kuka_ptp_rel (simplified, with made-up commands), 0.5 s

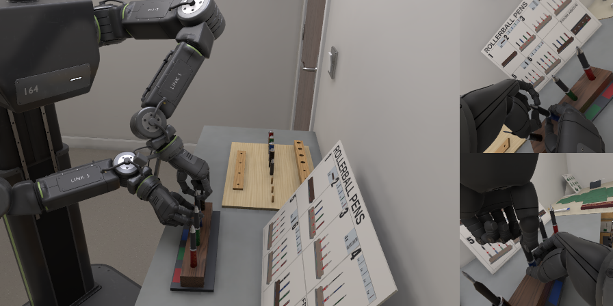R joints 21 10 -65 95 -36 -65 141, 506 69 72, 58 62 -53, 73 -69 0, 7, tips 13 28 105, 20 47 106, 6 48 105, -8 36 47, -18 35 43. L joints 102 11 -133 107 55 -73 133, 502 69 120, 3 5 -100, -91 -41 -5, 0, tips 10 -34 90, 21 -50 92, 5 -36 61, -8 -33 56, -18 -33 50. Torso joints 800. Base. Camera 977 -480 616, -51 73 -46, 81 58 2

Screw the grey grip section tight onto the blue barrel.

R: PTP_REL {A1 0.01, A2 -0.04, A3 0.00, A4 -0.05, A5 0.00, A6 0.00, A7 -0.01}
R: GRIP(0.0)
L: SET_thumb({thumb_x -11.0, thumb_y 12.6, thumb_z 6.2})
L: SET_index({index_x 7.7, index_y -13.0, index_z 6.7})
